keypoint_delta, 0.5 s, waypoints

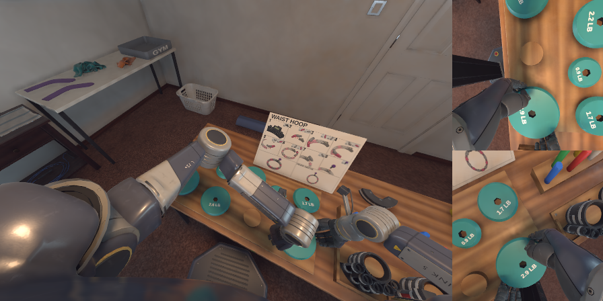R 302 630 120, -70 71 8, 71 70 -2, 18, tips 23 78 101, 22 111 122, 4 111 124, -13 111 120, -28 104 102. L 237 632 117, 69 72 13, 71 -70 6, 19, tips 23 -77 101, 23 -111 122, 4 -111 124, -13 -112 120, -28 -104 102. Base. Camera 736, 0 78 62, 100 0 0

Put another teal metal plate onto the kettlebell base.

R323446581511507510488486509t500500500i500494502m500497500r499493502l500500500 L332444594493508490515487494t500500500i500506503m500503501r500508502l500500500 B500500500
